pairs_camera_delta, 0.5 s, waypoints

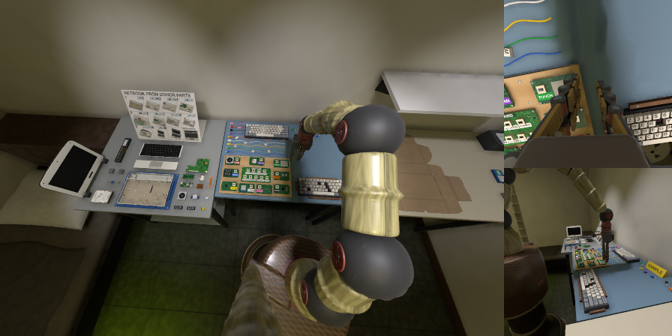R 249 -61 970, 0 45 89, 98 19 -10, 26. Base. Camera 919, 0 -45 -90

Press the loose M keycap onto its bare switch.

position x=-130 y=-68 z=+47 rotation rx=+0.0 ry=+2.0 rz=+5.1 | base forward=+0 left=+0 turn_left=+0.0
